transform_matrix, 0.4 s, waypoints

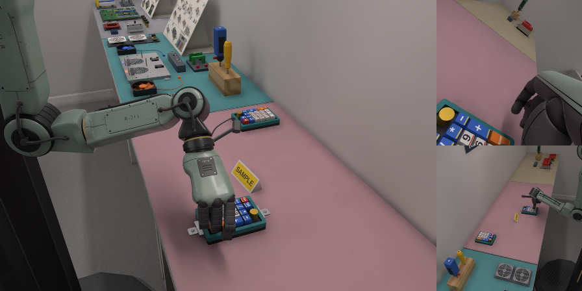R 459 -75 43, 4 -10 -99, 40 -91 10, 34, tips 21 20 134, 21 93 135, 8 52 90, -13 48 79. Base. Camera 533 -621 603, -12 83 -54, 99 14 0
matrix: 0.917 0.396 0.042 0.459 0.399 -0.912 -0.096 -0.075 0.000 0.104 -0.995 0.043; gripper: 0.034; thumb: 0.021 0.020 0.134; index: 0.021 0.093 0.135; middle: 0.008 0.052 0.090; ring: -0.013 0.048 0.079
base: 0.000 0.000 0.000

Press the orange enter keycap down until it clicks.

matrix: 0.917 0.396 0.043 0.467 0.399 -0.912 -0.096 -0.087 0.001 0.105 -0.994 0.037; thumb: 0.020 0.019 0.134; middle: 0.008 0.052 0.089; ring: -0.013 0.049 0.079
